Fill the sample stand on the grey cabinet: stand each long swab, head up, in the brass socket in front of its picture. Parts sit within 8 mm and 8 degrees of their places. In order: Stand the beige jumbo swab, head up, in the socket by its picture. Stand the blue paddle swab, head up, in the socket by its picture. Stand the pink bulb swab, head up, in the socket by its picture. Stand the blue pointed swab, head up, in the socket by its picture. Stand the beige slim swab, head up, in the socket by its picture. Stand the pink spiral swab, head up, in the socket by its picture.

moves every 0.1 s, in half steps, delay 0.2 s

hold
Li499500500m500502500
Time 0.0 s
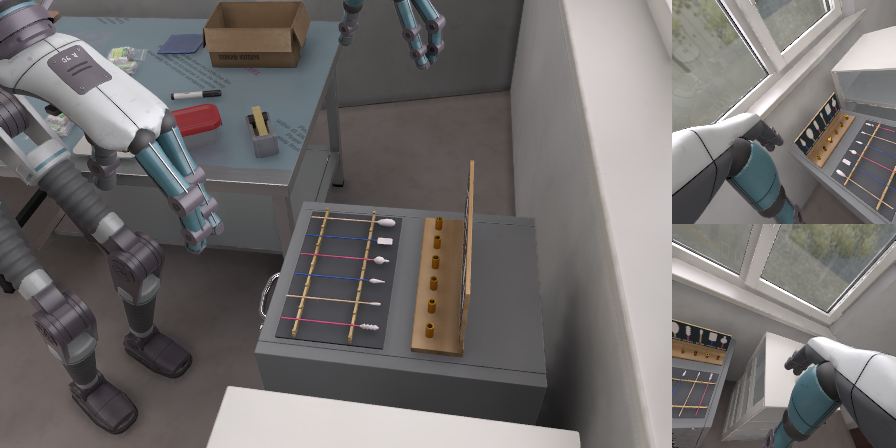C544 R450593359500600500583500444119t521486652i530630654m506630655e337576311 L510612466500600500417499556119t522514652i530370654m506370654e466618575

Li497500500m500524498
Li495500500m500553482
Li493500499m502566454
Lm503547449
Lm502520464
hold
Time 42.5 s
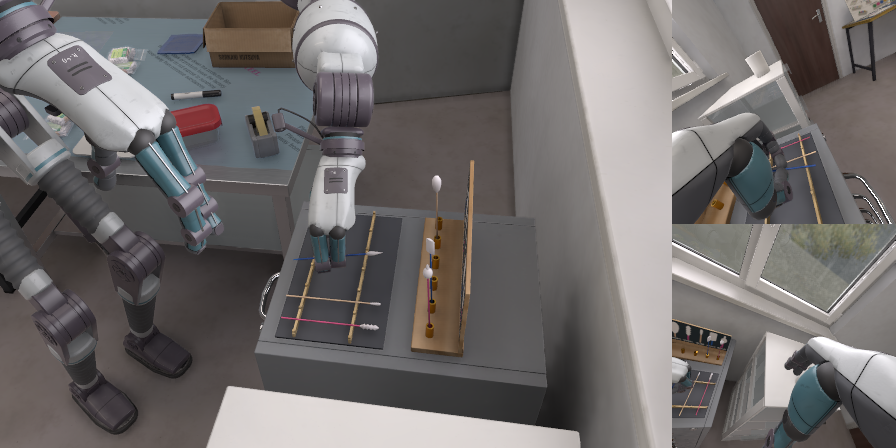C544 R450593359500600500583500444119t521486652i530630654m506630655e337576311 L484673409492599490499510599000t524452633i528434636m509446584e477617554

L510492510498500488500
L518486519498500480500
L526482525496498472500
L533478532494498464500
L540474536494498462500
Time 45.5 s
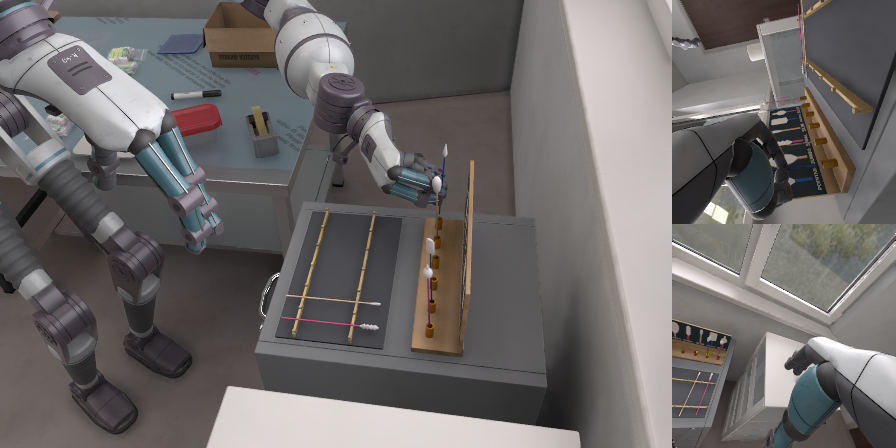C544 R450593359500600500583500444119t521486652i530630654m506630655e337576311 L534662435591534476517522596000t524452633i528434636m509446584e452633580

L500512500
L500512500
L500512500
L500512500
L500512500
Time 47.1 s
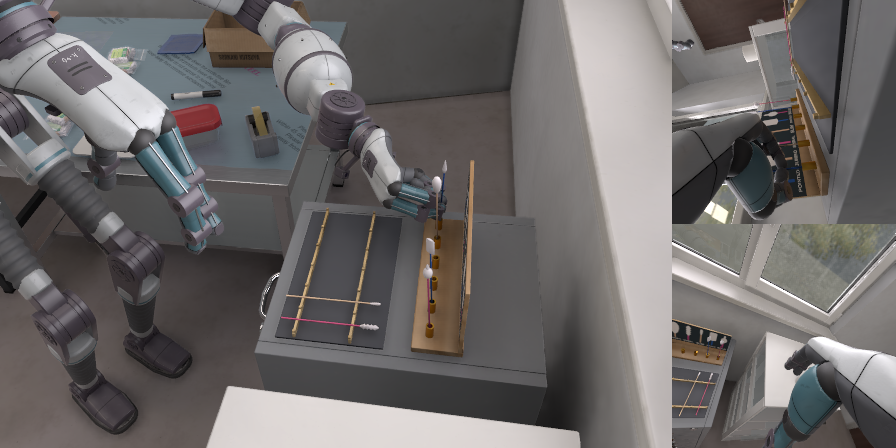C544 R450593359500600500583500444119t521486652i530630654m506630655e337576311 L534670435591534476517523596000t524452633i528434636m509446584e447640578

Lt500501500i500499500
hold
L498500500t500501500i500499500
L496500501t500502500i500498500
L492498502t500505500i500495500
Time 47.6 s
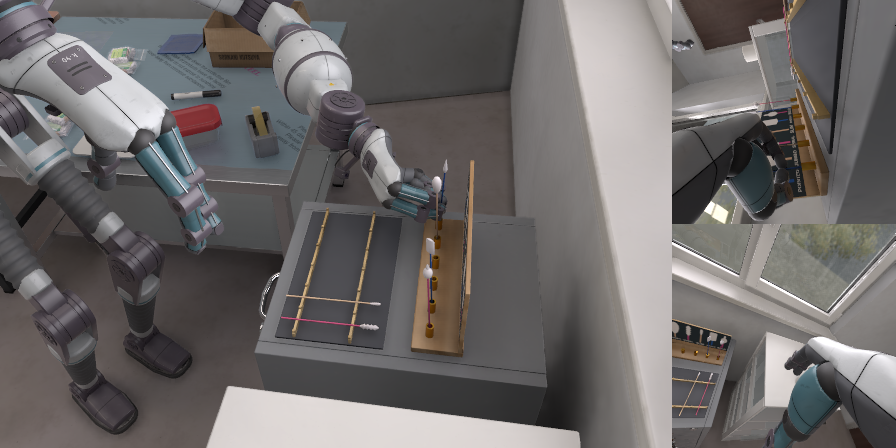C544 R450593359500600500583500444119t521486652i530630654m506630655e337576311 L534670435591534476517523596000t524453634i528433636m509446584e447640578

L490496502t500501500i500498500m500500501
L486494501501500506500t500503500i499496500m500500505
L480492502503500514500t500503500i499496500m500500507
L474486503503502522500t500502500m500500506e545430521
L466488503505502532500m500500504e552416522
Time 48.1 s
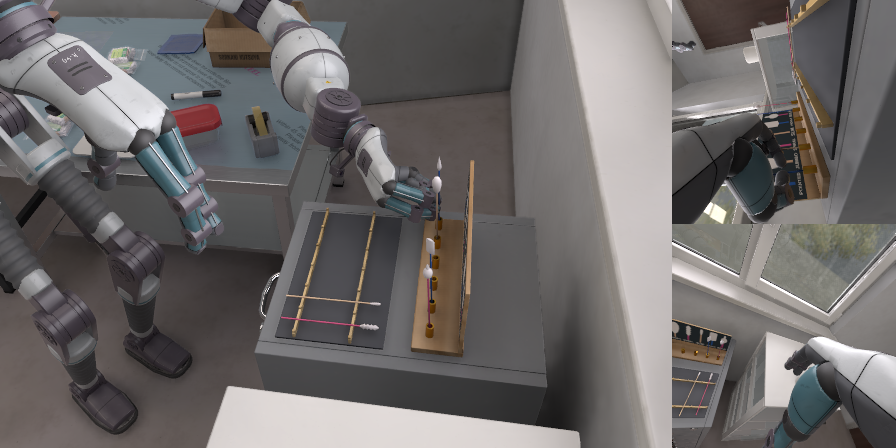C544 R450593359500600500583500444119t521486652i530630654m506630655e337576311 L531669435590536476516523596000t524457634i528428636m509446587e447639579

L461488500506502538500e552412515
L456488495507502541500i500500499
L452490488507502541500m500500501
L448492478507502541500
L444494469507502543500
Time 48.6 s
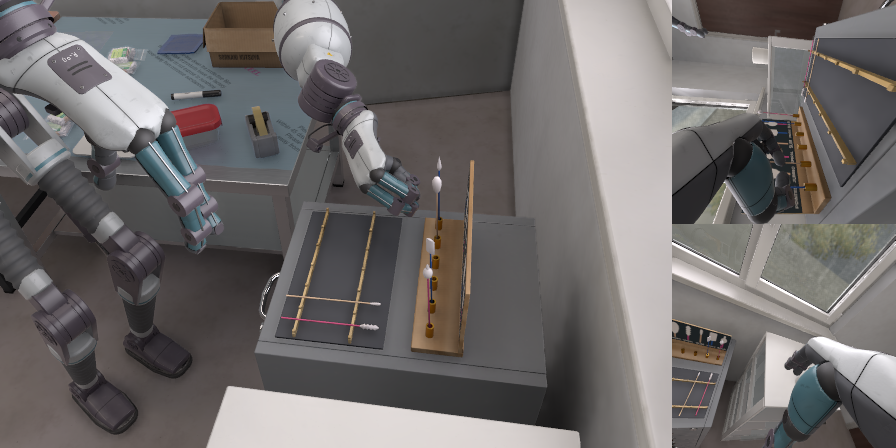C544 R450593359500600500583500444119t521486652i530630654m506630655e337576311 L521667435576561477511523597002t524459634i527425635m509446592e458621583

L441496463507502543500
L442500457505502544500
L441504453505502542500
L444506448507502541500
L446508446507502541500
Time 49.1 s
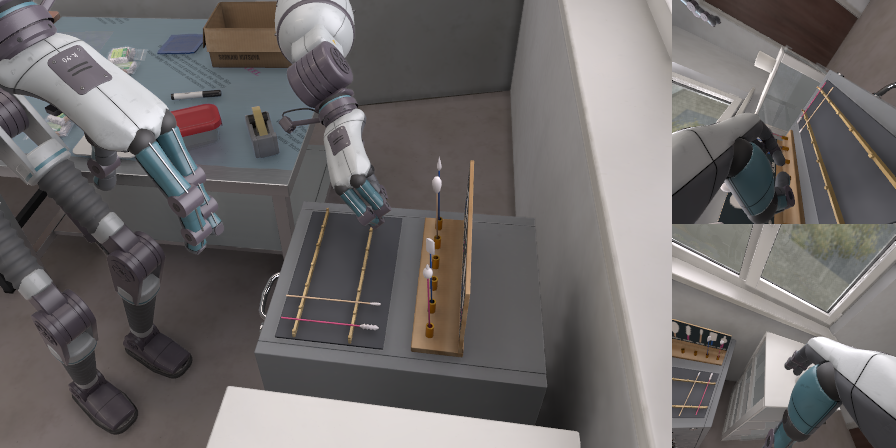C544 R450593359500600500583500444119t521486652i530630654m506630655e337576311 L507667428553583481505520598002t524459634i527425635m509446593e467613577

L450510445507502541500e530502440
L452512447505502542500
L458514446505502542500
L464518446505502544500
L473520449507502541500
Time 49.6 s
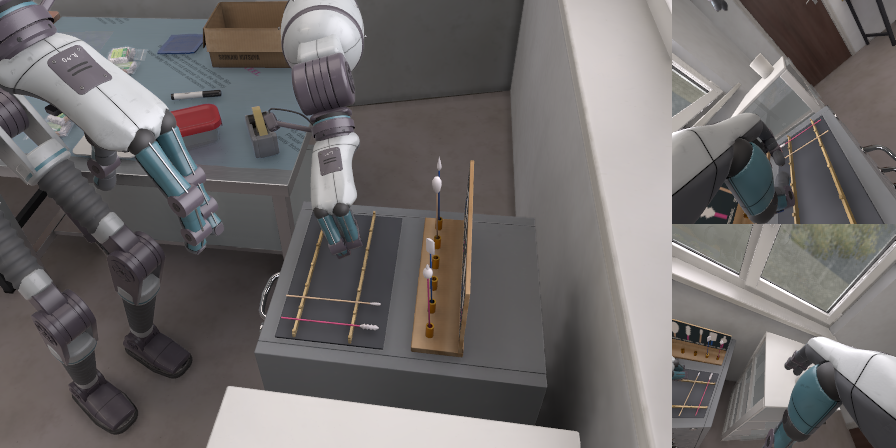C544 R450593359500600500583500444119t521486652i530630654m506630655e337576311 L491671414517597485499515599002t524459634i527425635m509446593e475614563

L480522453507502541500
L487524458506502540500
L493524465504502540500
L496522472505502534500
L498518480503500526500
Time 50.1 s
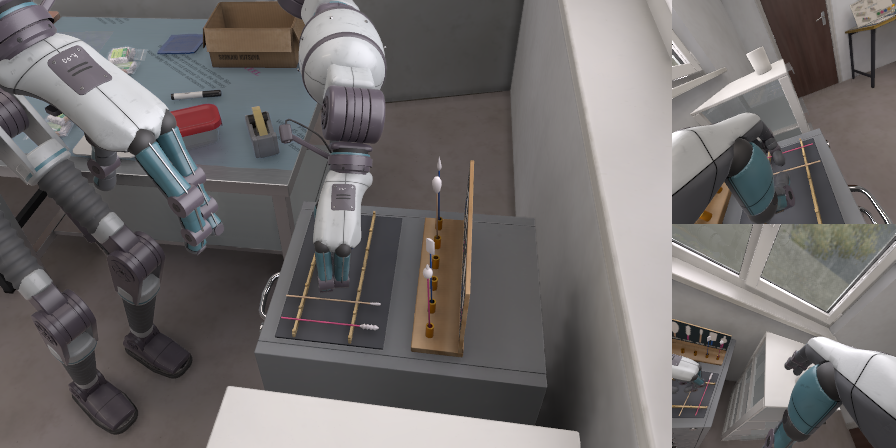C544 R450593359500600499583500444119t521486652i530630654m506630655e337576311 L484676402482598491497508600002t524459634i527425635m509446593e478619547

L499512488501500516500
L501508496500500510500
L500504500501500504500
hold
hold
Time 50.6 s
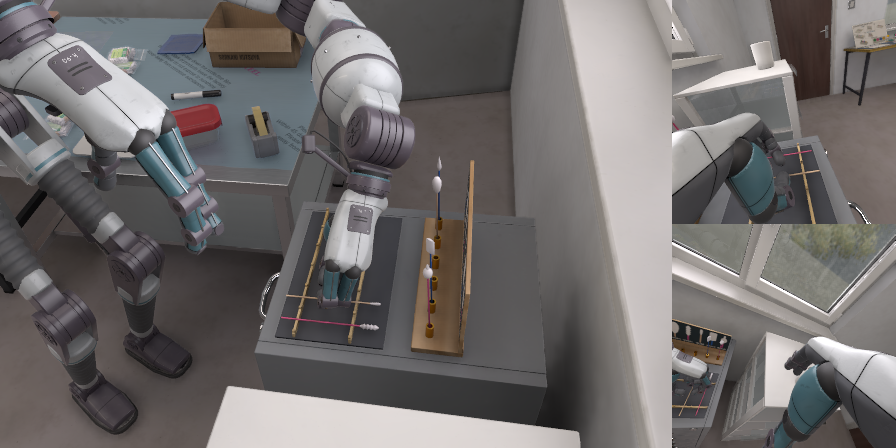C544 R450593359500600500583500444119t521486652i530630654m506630655e337576311 L483679399465593493497506600002t524459634i527425635m509446593e478623539

hold
L496512499
L491522496e500504498
L489528496
L493522497t500498499i500501500
L494520499t500495500i500505501
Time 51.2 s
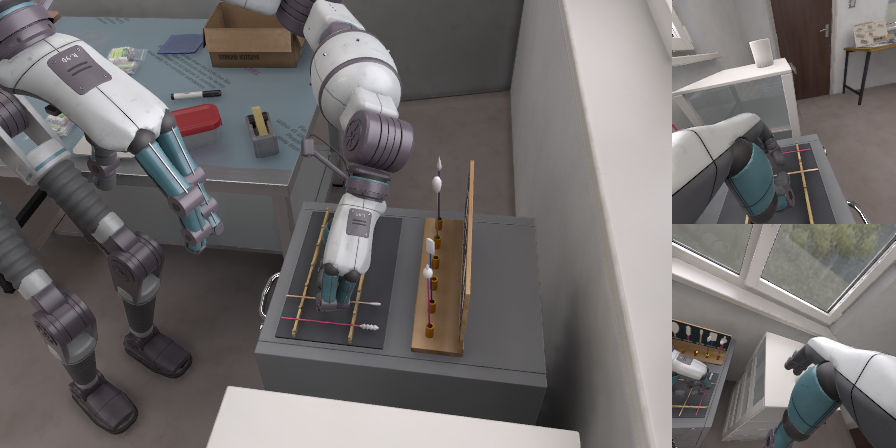C544 R450593359500600500583500444119t521486652i530630654m506630655e337576311 L482682399465593494496505600002t524459634i527425635m509446593e478624538

L496514499i500505500
Lt500496500i500505500
Lt500496500i501505500
Li501505500
Lt499500500i500501500
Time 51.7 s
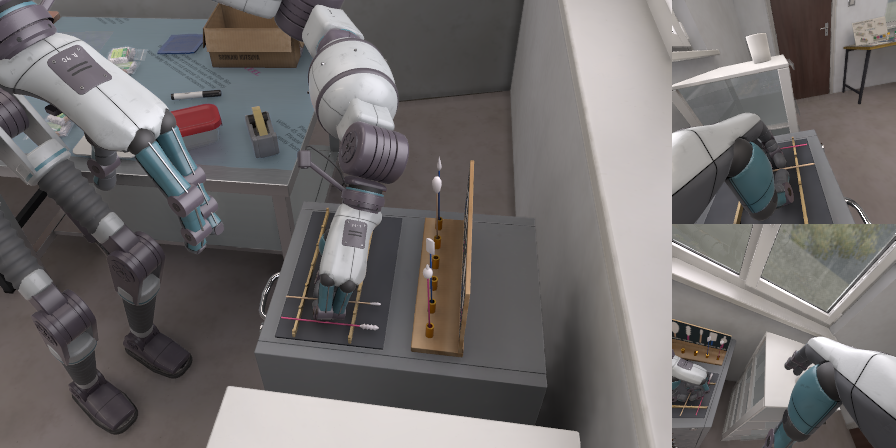C544 R450593359500600500583500444119t521486652i530630654m506630655e337576311 L480685398465593494496505600000t524454633i527430635m509446593e477625538

Lt500500499i500501499m500500499
Lt500499498i500502498m500500496
L500496500t501497498i501503498
L500488500t500498499m500500496
L500474500499500494500m500500496
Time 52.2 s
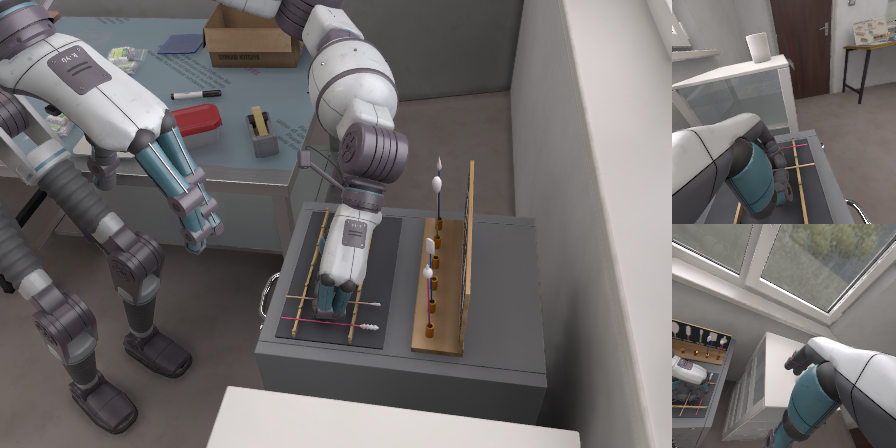C544 R450593359500600500583500444119t521486652i530630654m506630655e337576311 L480686398465593494496505600000t524453633i528433636m509446591e477625538

L498466500497500486500i500502500
L498460500497500476500
L496460501497498468500
L498464500495498466500
L498470498494500471500
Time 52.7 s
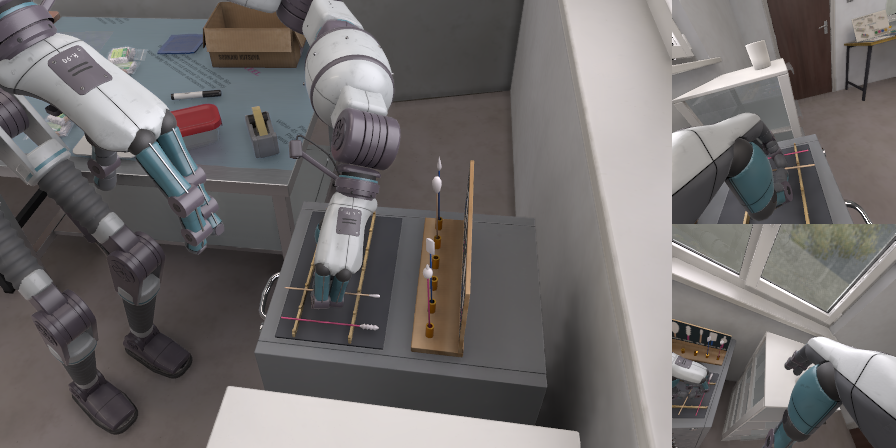C544 R450593359500600500583500444119t521486652i530630654m506630655e337576311 L481680398473596492497507600000t524452633i528433636m509446586e478622540

L498484500496500482500
hold
hold
hold
hold
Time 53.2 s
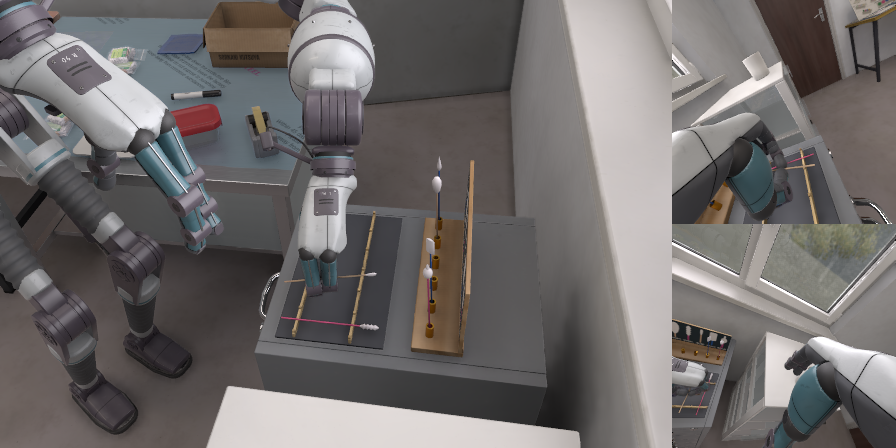C544 R450593359500600500583500444119t521486652i530630654m506630655e337576311 L481674398493599489498511599000t524452633i528433636m509446586e479619543

L504496501501500496500e504490501
L509492502500500490500
L517486505498500480500
L522484506496500472500
L530476508494498464500
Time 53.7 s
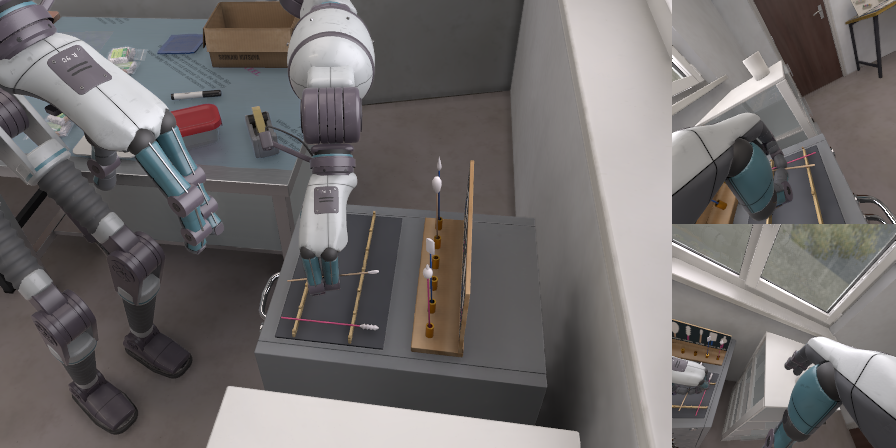C544 R450593359500600500583500444119t521486652i530630654m506630655e337576311 L483673398497599489498511599000t524452633i528433636m509446586e480618544

L537474509494498460500
L545474511495498458500
L547476510496500460500
L551478510496500460500
L553480509494498460500
